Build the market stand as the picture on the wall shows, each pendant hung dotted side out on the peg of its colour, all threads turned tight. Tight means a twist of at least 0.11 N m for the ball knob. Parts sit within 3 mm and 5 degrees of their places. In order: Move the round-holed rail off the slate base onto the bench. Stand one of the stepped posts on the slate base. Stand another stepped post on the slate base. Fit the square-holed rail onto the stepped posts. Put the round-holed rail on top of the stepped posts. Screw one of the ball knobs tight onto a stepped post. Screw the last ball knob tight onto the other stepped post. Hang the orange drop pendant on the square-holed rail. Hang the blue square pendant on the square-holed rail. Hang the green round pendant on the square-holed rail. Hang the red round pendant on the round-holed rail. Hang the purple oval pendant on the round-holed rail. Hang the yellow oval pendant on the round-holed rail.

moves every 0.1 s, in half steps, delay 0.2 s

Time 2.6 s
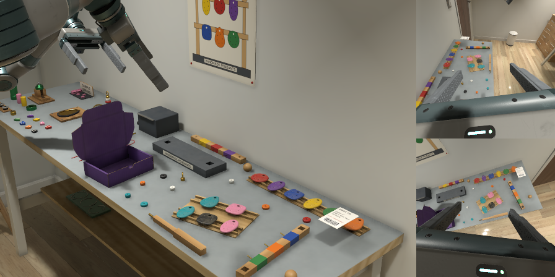C523 R469592560544582537532524408128e421542453 L423616649556548433431481430128e321635711

B538486500
B546483500
B552480500
B554480500
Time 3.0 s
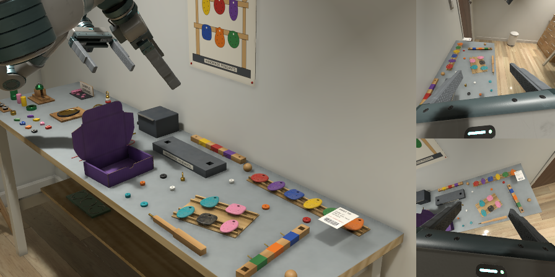C523 R479592562545582537532524408128e431542455 L433615651556548433431481430128e331635714

B554480500
B551481499
B546482499
B538486500
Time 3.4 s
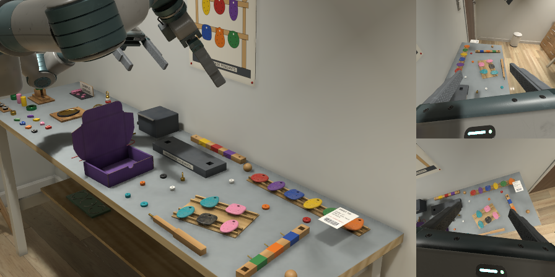C523 R504593568544582537532524408128e455542461 L458616656556549433431481430128e355635719

B529490500
B517494500
hold
hold
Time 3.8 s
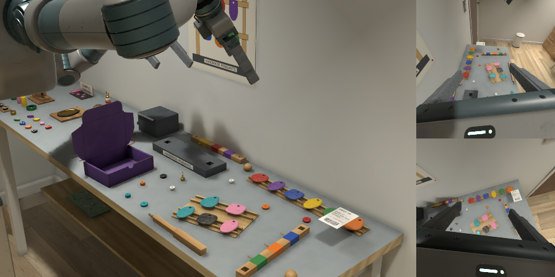C523 R522593572544582537531524408128e472542464 L476616660555549432431481430128e372635723

hold
hold
hold
hold
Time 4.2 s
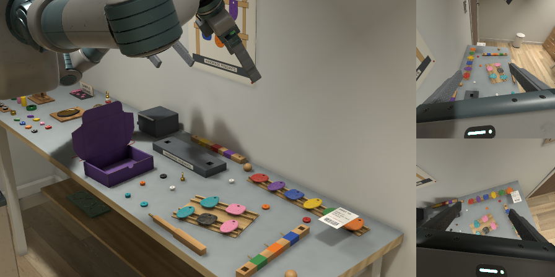C523 R521592572544582537532524408128e474542464 L475615660556548433431481430128e374635723

hold
hold
hold
hold
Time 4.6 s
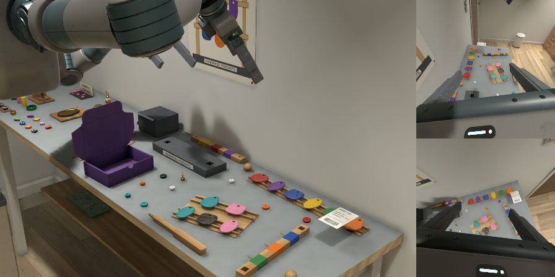C523 R523593572544582536531524408128e474542465 L477616660555549432431481430128e374635723

hold
hold
L501508506504500501500
L503520513510500502500
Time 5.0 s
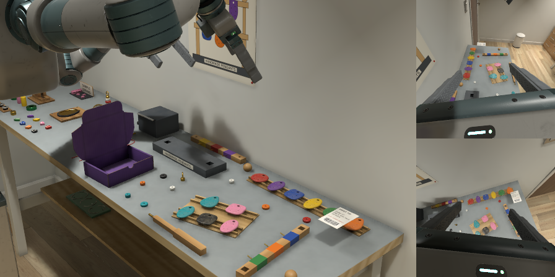C523 R523592572544582537532524408128e474542465 L476616660556548433431481430128e374635723

L509544524521500507500
L517566536532500511500
L527594553546500514500
L533616565557502519469
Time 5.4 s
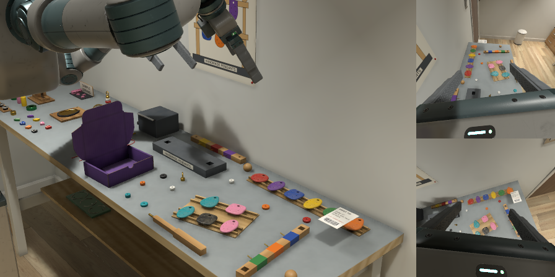C523 R523592572544582537531524408128e474542465 L477619662555553435431484429128e375634724

L537632576565502520500
L539636582569502523460
L539638584569500523463
L539638584569500521467e564484479
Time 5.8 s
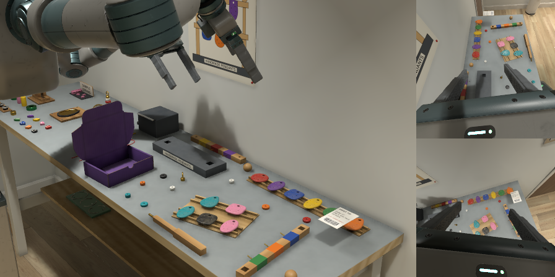C523 R523592572544582536531524408128e474542465 L483638672548575454432499427097e381629727

L539638582567500521500
L540634580565500520500
L537628574558500517500
L535618565548502515500
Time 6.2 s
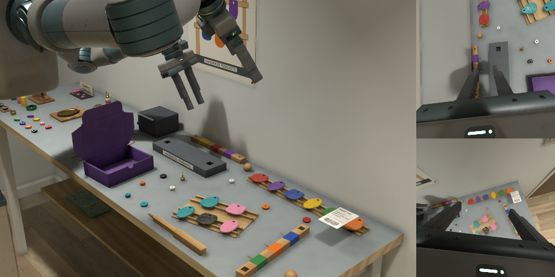C523 R523592572544582536531524408128e474542465 L490662686536592487430517431038e391625725

L528602551535502510500
L522584540523500505500
L515564524514500501500
L511546515
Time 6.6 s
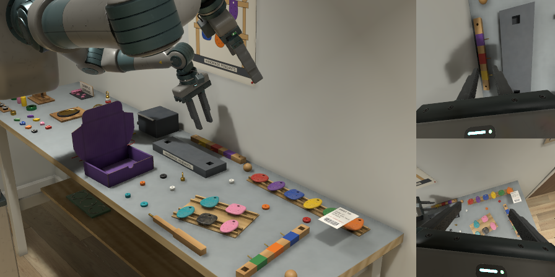C523 R523592572544582536531524408128e474542465 L497683698526595515427530438038e400625719

L507528506
L503518505
L500508502500500500500
hold
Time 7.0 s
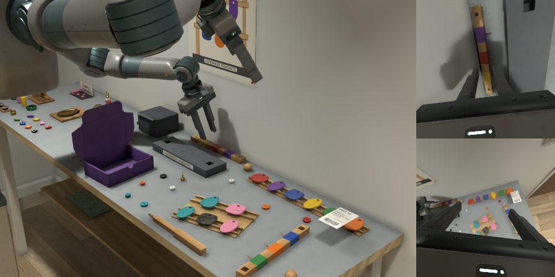C523 R523592572544582536531524408128e474542465 L499692701525595521427533440038e402626716

L498498500
hold
hold
hold
hold
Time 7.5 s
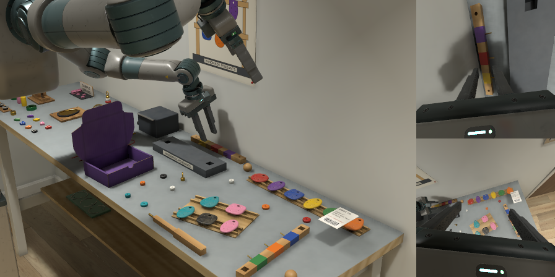C523 R523592572544582537531524408128e474542465 L500693701525595521427533440038e402627715

L496496501
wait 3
L498502502
L500508502
L503520505
L507530508
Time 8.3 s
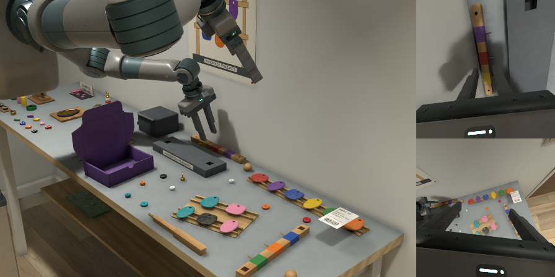C523 R523592572544582537531524408128e474542465 L500693701525595521427533440038e402627716

L508536510
L508538510e504514480
L507534508
L505528507
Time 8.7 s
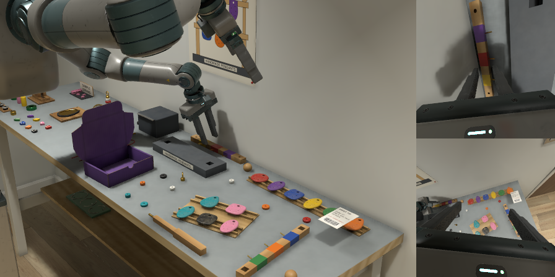C523 R523592572544582537531524408128e474542465 L501698703525595521427532440038e403627714

L503520507
L501512504
L500506502
hold
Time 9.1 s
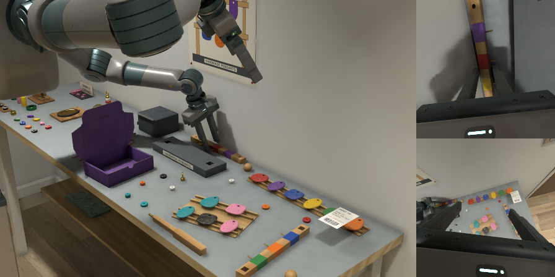C523 R523592572544582536531524408128e474542465 L502703704525595521427532440038e403629712

hold
L498500500500500498486
hold
hold
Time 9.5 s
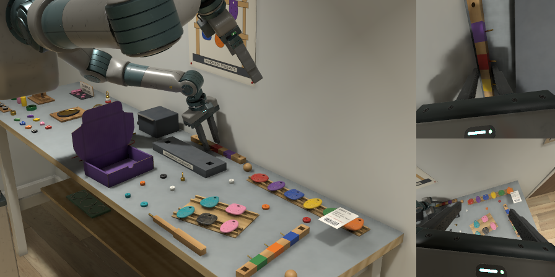C523 R523592572544582537532524408128e474542465 L502704704525595521427532440038e403629711

hold
L498500500498500500494
hold
hold
hold
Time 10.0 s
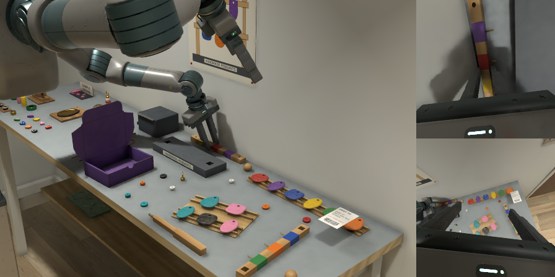C523 R523592572544582537531524408128e474542465 L502704704526594521427533440028e403630711

L495500497
L491500494
L482500488
L473500482
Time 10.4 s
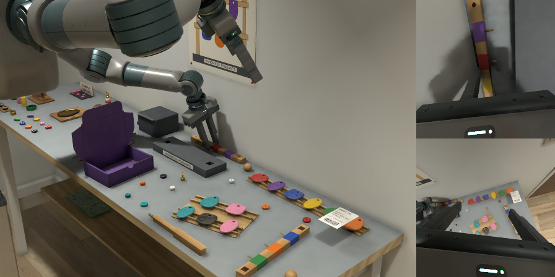C523 R523592572544582537531524408128e474542465 L502704704526594521427533440028e403630711

L468502479
L468502479
L473502482
L480502487
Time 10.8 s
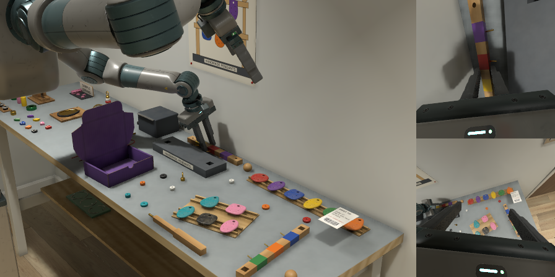C523 R523592572544582537531524408128e474542465 L499704701526594520427533440028e401631712

L487502493
L492502498500498502510
hold
hold
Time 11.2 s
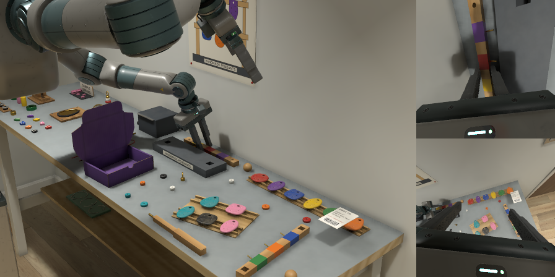C523 R523592572544582537531524408128e474542465 L496704699526594521427533440028e398632713

L498500500500500500500
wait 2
L500500500497502503500
L500500500494502507500
L502500500489502512500
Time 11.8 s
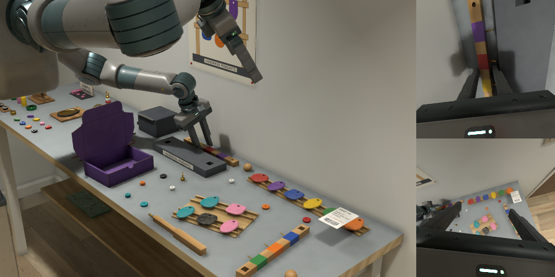C523 R523592572544582537531524408128e474542465 L496704699525595521427532440038e399632712

L500502500486500515500
L500502500486500517500
L498504502486500517500
L498502502489500514500
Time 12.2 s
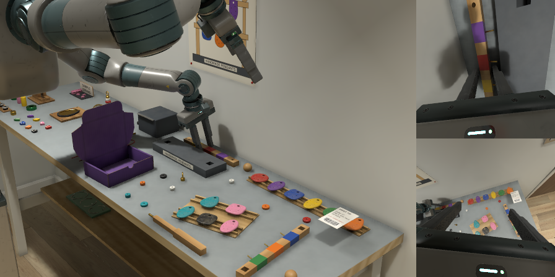C523 R523592572544582536531524408128e474542465 L496705699518597514424523439038e402630712

L498502500492500508500
L498500500495500505500
L498500502498500502500
hold
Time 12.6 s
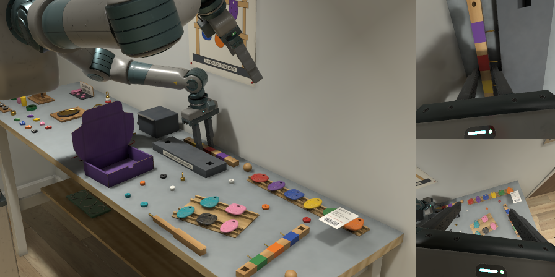C523 R523592572544582537531524408128e474542465 L496706699510599508423513438038e406628710

hold
L498498502500500500479
hold
hold
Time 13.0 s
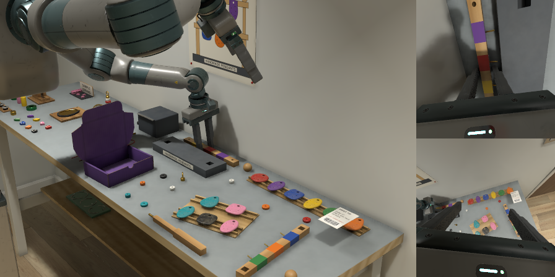C523 R523592572544582537531524408128e474542465 L496706699510599507423512437036e407628710

hold
L498500500
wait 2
L498494500
L498486500
L498470500
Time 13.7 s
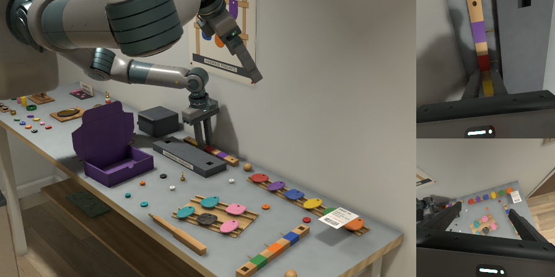C523 R523592572544582537531524408128e474542465 L496706699510599507423512437026e407628710

L497454495
L496442479
L495440456500500502500
L497452421497500503500e524500475
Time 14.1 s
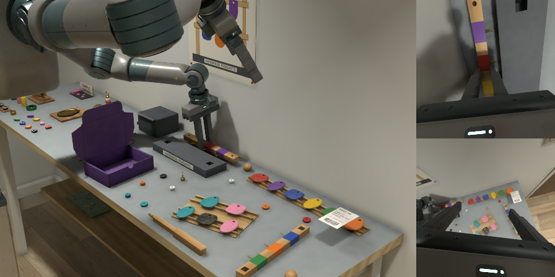C523 R523592572544582537531524408128e474542465 L497701698510599507423512437026e407626712

L497466391497500505500e533508452
L497484364494500507500e541516433
L497494346494500507500e546518420
L497500338494500507500e546518410
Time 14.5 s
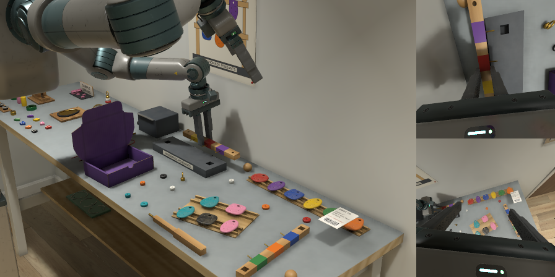C523 R523592572544582536531524408128e474542465 L496693684508600506423510437026e410626709

L497500336494500507500e546516404
L498504344495500505500e542514403
L499512356495500505500e537512406
L499524385495500503500
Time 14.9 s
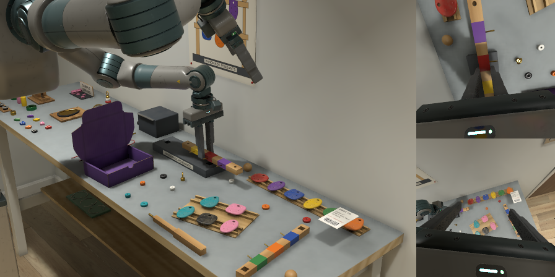C523 R523592572544582536531524408128e474542465 L497694657503600503423505437026e417629695

L499530414495500503500
L497534450
L497532475
L498526491
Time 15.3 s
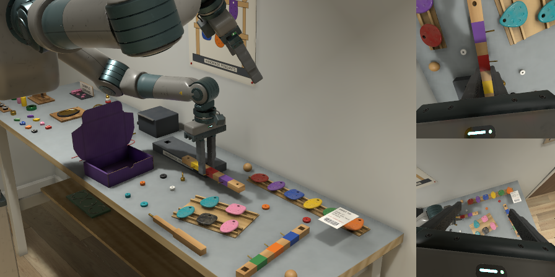C523 R523592572544582536531524408128e474542465 L497698638501600501422501437026e422631681

L497518497
hold
hold
hold
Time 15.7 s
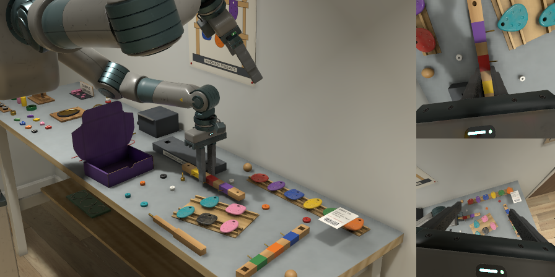C523 R523592572544582536532524408128e474542465 L497703636501600500422501437026e422632678

hold
L498500502
L498504502500500502500
L498510502497498503500
L498514502
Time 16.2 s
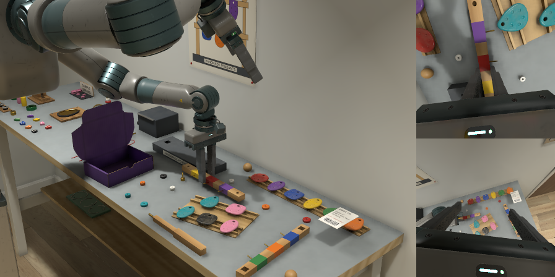C523 R523592572544582537531524408128e474542465 L497703636501600500422501437026e422633678

L498512502497500503500
L498510502
hold
hold
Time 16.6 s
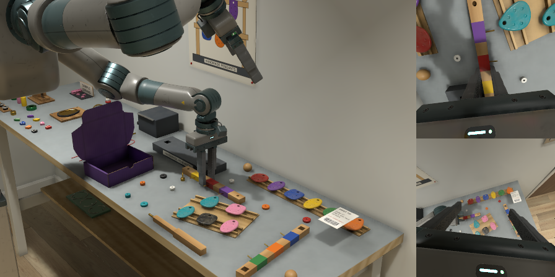C523 R523592572544582537531524408128e474542465 L497706636498600499423498437026e423633677

hold
hold
L498500502500500500514
hold
hold
